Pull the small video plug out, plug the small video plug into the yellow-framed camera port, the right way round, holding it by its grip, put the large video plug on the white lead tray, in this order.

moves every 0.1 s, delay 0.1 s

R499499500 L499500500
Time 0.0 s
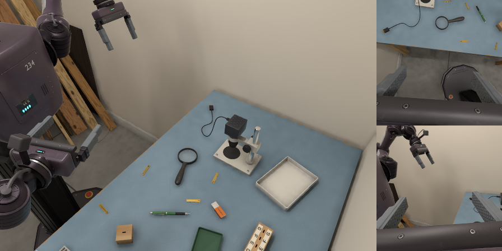C544 R432604358520507598598505480110e347634287 L439612471533590472443496418110e360580532

B501502504
B504506513
R499500502 B509513526
B513520539
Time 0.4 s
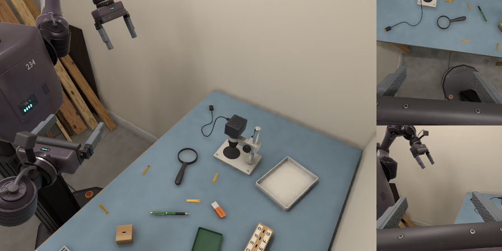C544 R434604360517507598598505483110e350634288 L438611474534590473445496417110e359580533

L502501505 B516525550
B518530559
B520534567
B522536571
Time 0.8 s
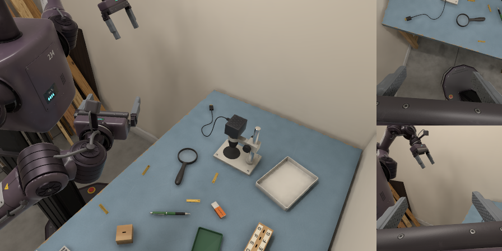C544 R453604385501507600600505499110e378634298 L438612498537590479459496409110e351580542

B523537574
B522537574
B521536572
B520534568
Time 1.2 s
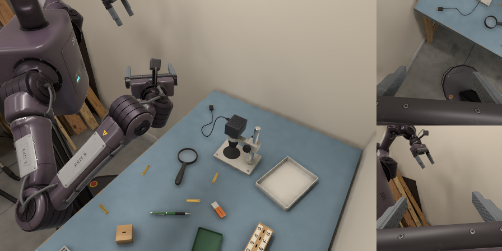C544 R470604423479507597598505521110e416634321 L431612529541590488480496402110e336580553

B519531560
B516526552
B513520541
B509514529
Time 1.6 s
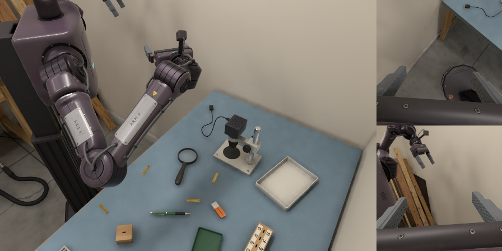C544 R477604456462507592592505538110e443634347 L419612553543590495498495400110e321580559

B505508516
hold
hold
hold
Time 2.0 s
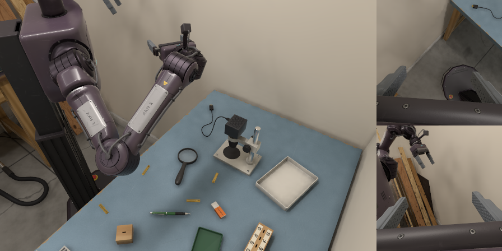C544 R478604463458507590591505542110e451634355 L416612558543590497502496400110e316580560

hold
hold
hold
hold
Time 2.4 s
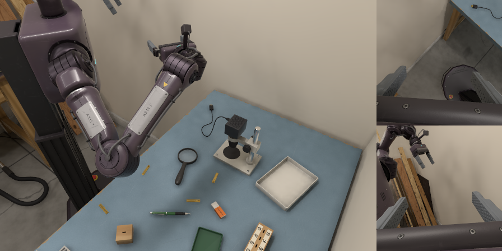C544 R478604462458507591591505542110e451634355 L416612558543590497502496400110e317580561

hold
hold
hold
R502513500495498495500
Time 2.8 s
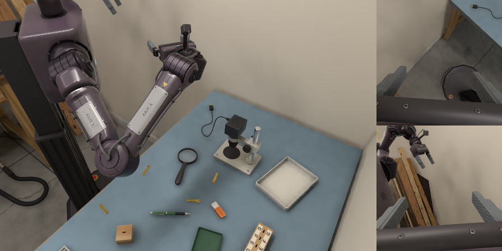C544 R478604462458507591591505542110e451634355 L416612558543590497502496400110e317580561

R505527501489497491495
R506532500487496489500
R507533498487496489493
R508533497486496488500
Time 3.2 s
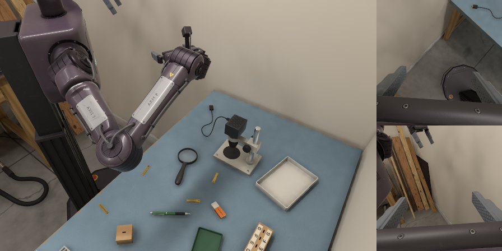C544 R480615462456526586589500546106e455624353 L416612558543590497502496400110e317580561

R508532497486496488497e519484511
R509531496486496488500e516483510
R510531496486496488500e516484511
R512531495485496488500e517484513
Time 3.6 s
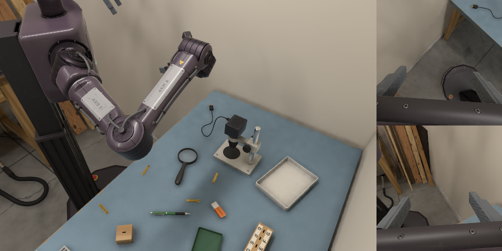C544 R485630461458550575586495552100e462616357 L416612558543590497502496400110e317580561

R514530493486496488495e515484512
R515528492486496488500e514483512
R516526492486496488497e513480512
R517524491486496488500e512477511
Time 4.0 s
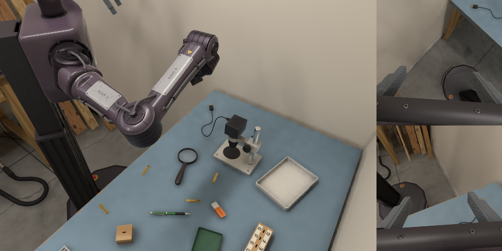C544 R492643458464572560581492558092e468609362 L416612558543590497502496400110e317580561

R518523489486497488497e508476511
R520521488486497488500e509479512
R521519488486496488500e510480516
R522517488486496488500e509479516
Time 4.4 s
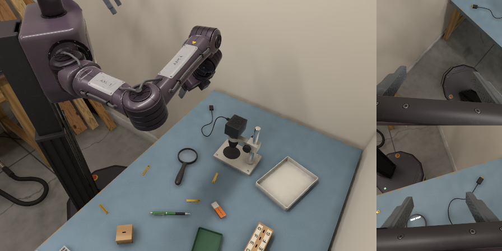C544 R501652453475588541576491565089e472600366 L416612558543590497502496400110e317580561

R522515488486496488495e508480516
R523512488486496488500e508481518
R523510488486496488497e507479519
R524508488486496488500e506477520
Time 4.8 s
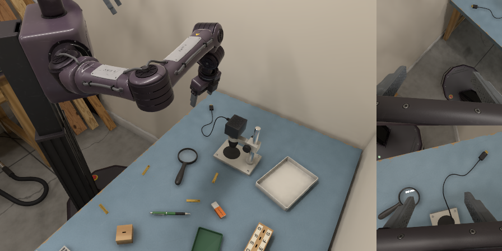C544 R511659448490597520570493571081e475591373 L416612558543590497502496400110e317580561

R524507488486496488500e505476522
R525506488486496488500e503475523
R525504488487496488495e502476525
R525503489487496488500e502480525
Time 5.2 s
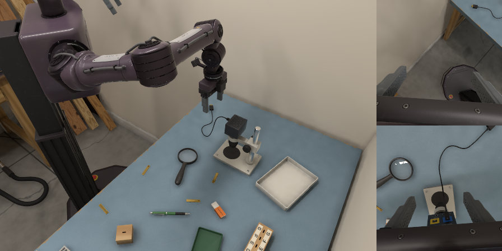C544 R522662443506600499564497576076e477580383 L416612558543590497502496400110e317580561

R522502489488496489500e502484524
R513501493492498493500
R504499497
hold
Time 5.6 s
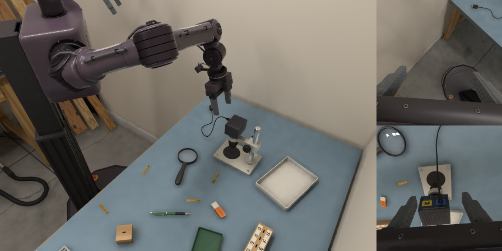C544 R530663440519597485561500579076e478573391 L416612558543590497502496400110e317580561

hold
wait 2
R498499499
hold
hold
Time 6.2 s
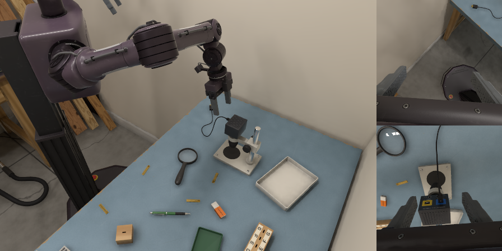C544 R530663440519597485561500579076e478573391 L416612558543590497502496400110e316580561

hold
R504509495503499503464
R509518492505498506460
R511521490504499506460
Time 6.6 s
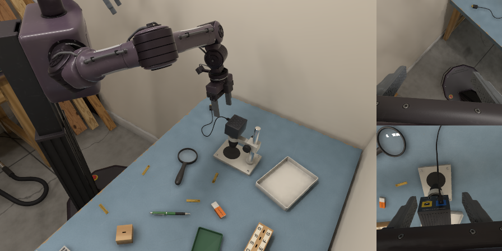C544 R531666439516598488560500580076e478574391 L416612558543590497502496400110e316580561

R511518491503499504460
R508514493502499502462
R505509495
hold
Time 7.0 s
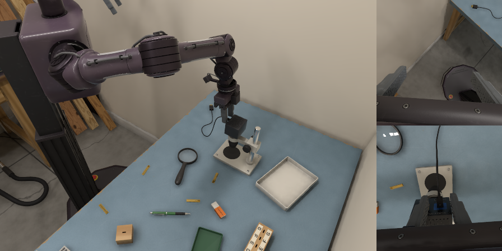C544 R536673435511599492559500581036e480579390 L416612558543590497502496400110e317580561

hold
R499499499
hold
hold
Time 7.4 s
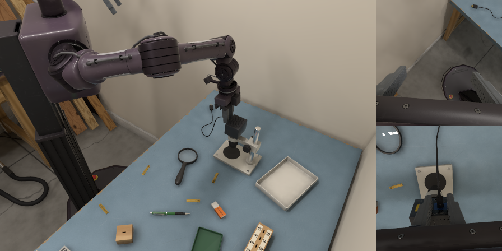C544 R536674435511599492559500581024e480580390 L416612558543590497502496400110e316580561

hold
R499499500500500500490
R500499500500500500476
R500500500
hold
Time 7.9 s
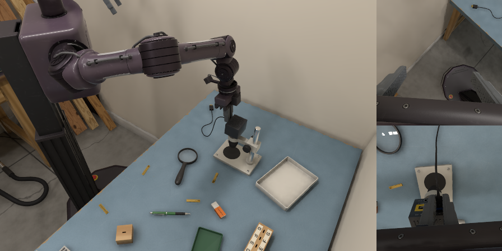C544 R536674435511599492559500581010e480580390 L416612558543590497502496400110e316580561

hold
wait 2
R498500500
R496500502
R494500503
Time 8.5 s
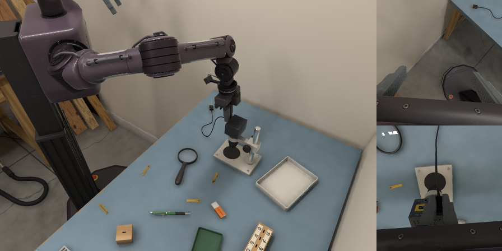C544 R536674435511599491559500581010e480580390 L416612558543590497502496400110e317580561

R492500504
R490500505
R490500506
hold
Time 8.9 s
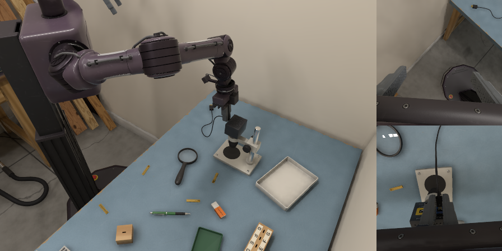C544 R534674437511599492559500581010e480580390 L416612558543590497502496400110e317580561

R498499500
hold
hold
R499500499
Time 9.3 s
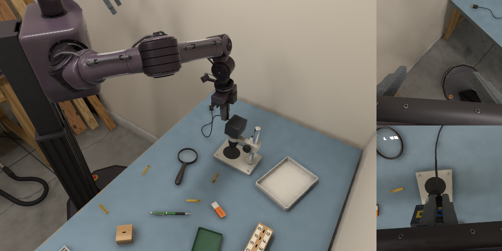C544 R533674437511599492559500581010e480580390 L416612558543590497502496400110e316580561

hold
R496499496
R491499490
R489499485
R489499485
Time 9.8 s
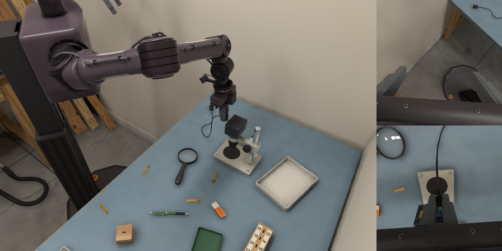C544 R532674436511599492559500581010e479580388 L416612558543590497502496400110e316580561

R493499488
R499500492
R502500496
hold
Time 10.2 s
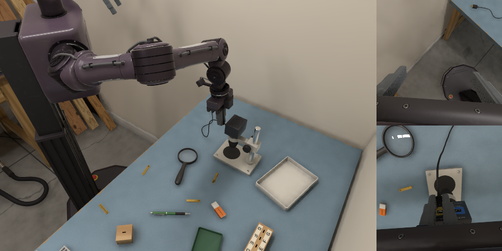C544 R529674430511599492559500581010e477580383 L416612558543590497502496400110e317580561

R499499499
hold
hold
hold
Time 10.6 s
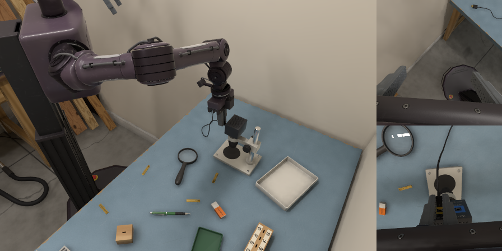C544 R530674430511599492559500581010e477580382 L416612558543590497502496400110e317580561

R500499499
R502499499
R502500498
R503500497
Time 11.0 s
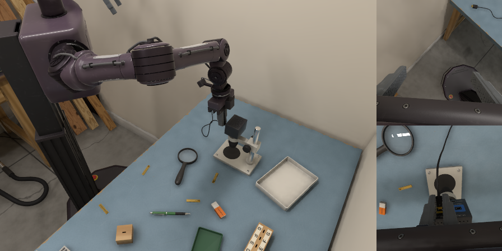C544 R530673430511599492559500581010e477580383 L416612558543590497502496400110e317580561

R503499496
R505499495
R507500494
R508500493e500497503
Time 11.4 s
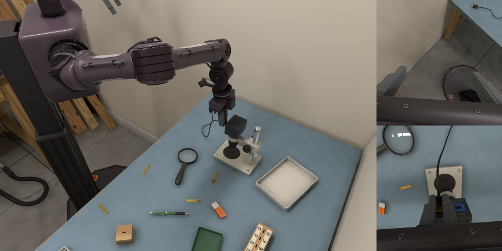C544 R531673429510599492559501581010e477580383 L416612558543590497502496400110e317580561

R508500493e500496503
hold
hold
hold
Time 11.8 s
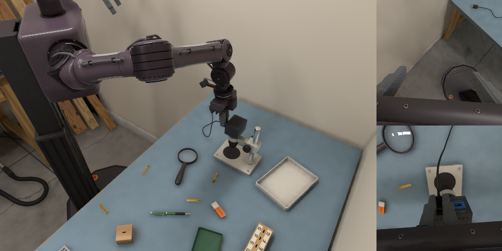C544 R532673429509599492559501581010e477579383 L416612558543590497502495400110e317580561

R503499497
R500499499
R499499500
R498499501
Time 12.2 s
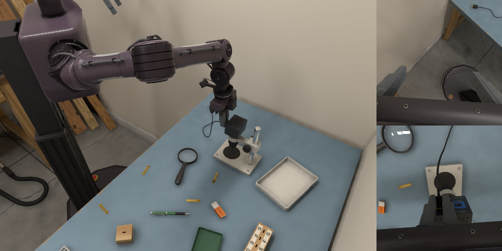C544 R532674429510599492559500581010e477579383 L416612558543590497502496400110e317580561

hold
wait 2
R498499500500500500516
hold
hold
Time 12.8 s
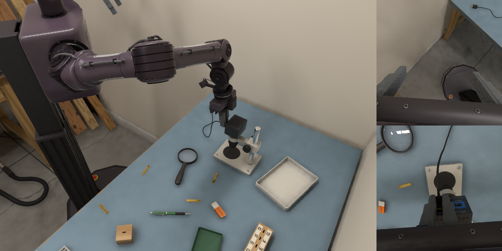C544 R532674429511599491559500581010e477579383 L416612558543590497502496400110e317580561

hold
hold
hold
hold
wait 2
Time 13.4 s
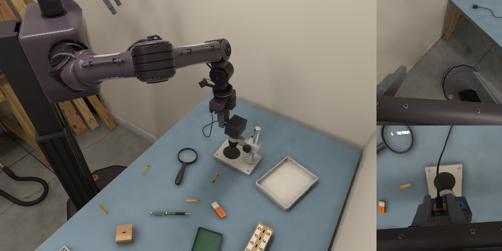C544 R531673429511599492559500581026e477579383 L416612558543590497502496400110e316580561

R497489501
R495480504501501500503
R493480513504504502500
R491486523508507504506
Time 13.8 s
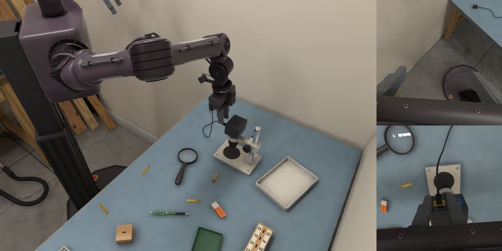C544 R530668431511599493560499580026e476577383 L416612558543590497502496400110e317580561

R492498530511509506500
R494509533512511507509
R494513534512511507500
R494513534513511506500
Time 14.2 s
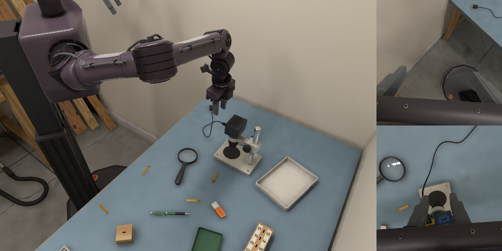C544 R527669444502600508572493570035e478579384 L416612558543590497502496400110e317580561

R495513534513512506500
R495513533513512506504
R496514534513511506500
R497514534513511507500
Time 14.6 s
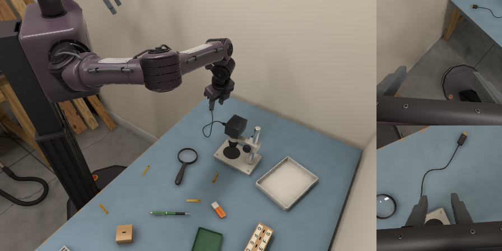C544 R526675459495596527583489554039e481587386 L416612558543590497502496400110e316580561

R498514534513511507500
R498514533513511506503
R498514532513512506500
R499514532513512506500
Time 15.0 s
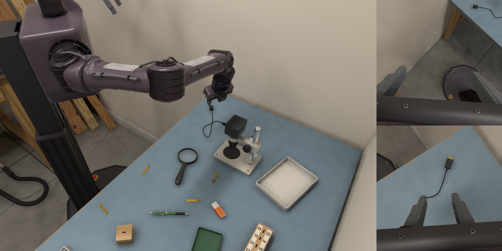C544 R525681475492589546592489537042e483596388 L416612558543590497502496400110e316580561

R500514532513511506500
R501514531513511506500
R501514531513512506500
R501514530512512506500
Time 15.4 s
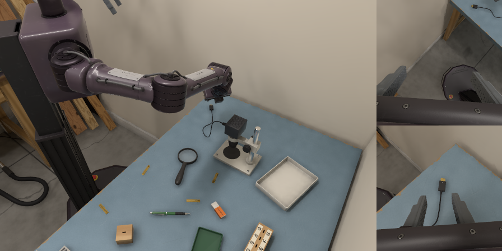C544 R526688489493577563598494519042e484607389 L416612558543590497502496400110e316580561

R501513528512510505500
R501511524511509504500
R501507513506506502500
hold
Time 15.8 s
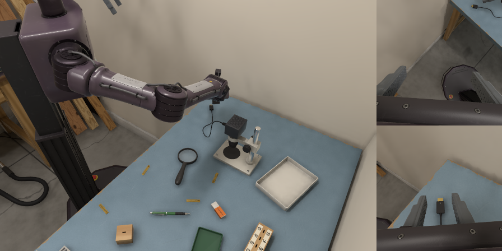C544 R526694501497566575600500504042e483618392 L416612558543590497502496400110e316580561

hold
hold
R498510501500500500497
R498521504500501500497
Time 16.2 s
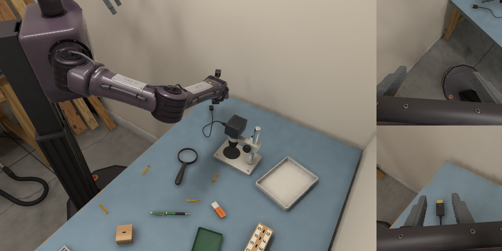C544 R527694501498566575600500503042e483619393 L416612558543590497502496400110e316580561

R497528505
R498529504500501500500
R498526502
R499519501
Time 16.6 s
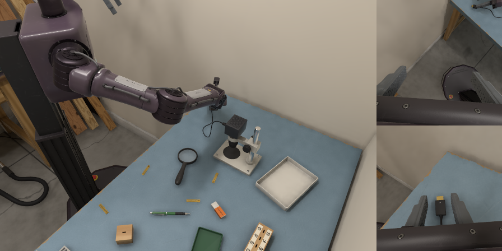C544 R526707503498566575600500502039e483625397 L416612558543590497502496400110e316580561

R499513500
R499509499
hold
R499501499
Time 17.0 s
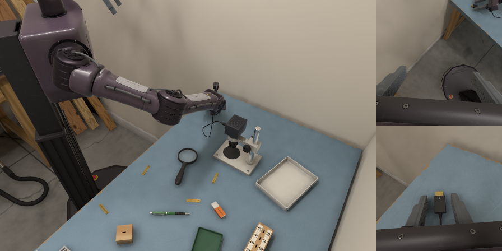C544 R526712503499566575600500502039e482628400 L416612558543590497502496400110e316580561

hold
R499499499
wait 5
R500498499501500500461
hold
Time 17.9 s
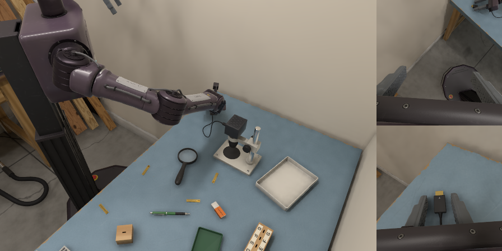C544 R526712504499566575600500502039e482628400 L416612558543590497502496400110e316580561

hold
R499500499
hold
hold
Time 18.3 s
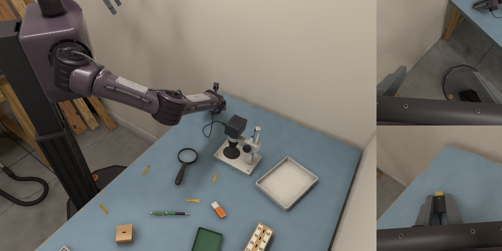C544 R526712504499565576600500502019e482628400 L416612558543590497502496400110e316580561

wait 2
R501489496500501500500
R503476492500502500500
R508462489500504500500
R511456486500506500500
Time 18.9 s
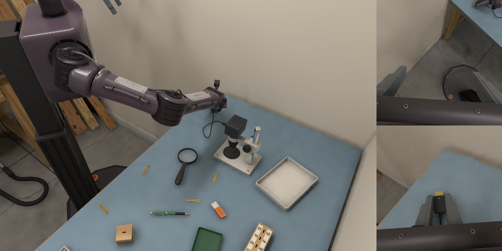C544 R527705501501565576600500499019e482626397 L416612558543590497502495400110e316580561

R515454482500507500500
R519456478500508500500e499476479
R524461473500509500500e497479480
R528466469500510500500
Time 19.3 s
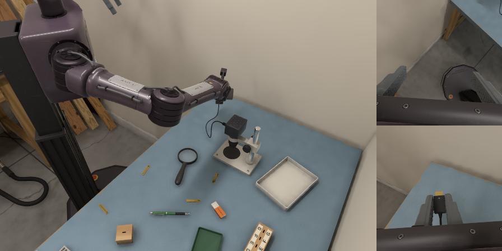C544 R535686493510565575599500487019e482616387 L416612558543590497502496400110e316580561

R531471466501510500500
R532474464501511500500
R533476462500512500500
R533477462499512500500
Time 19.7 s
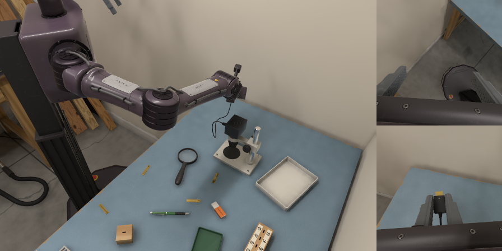C544 R548674478522565573596500471019e479611378 L416612558543590497502496400110e316580561

R533477462500511500500
R532480462500511500500
R533482461500512500500
R533484460500512499500
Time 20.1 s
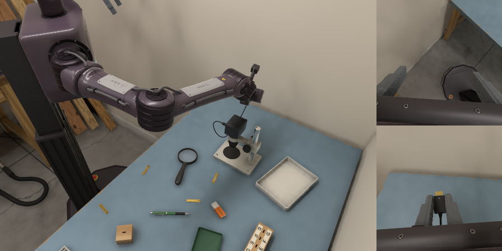C544 R563665461534565568589501455019e476607373 L416612558543590497502496400110e316580561

R533487458500512499500
R533491457500512500500
R531495456500512500500
R529498455499512500500
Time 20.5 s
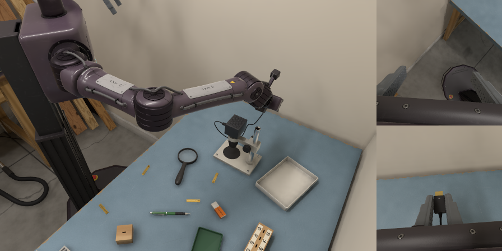C544 R578660442546565561580501440019e476606372 L416612558543590497502496400110e316580561

R525501452499512500500
R519502450500513499500
R511504446500513499500
R504505445500512500500
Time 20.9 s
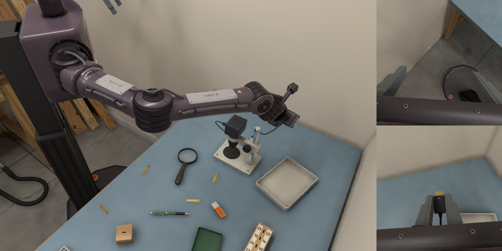C544 R588661421556565551567500426019e475606371 L416612558543590497502496400110e316580561

R498506447500512500500
R493510449500512500500
R491518452500513500500
R492527457500513499500
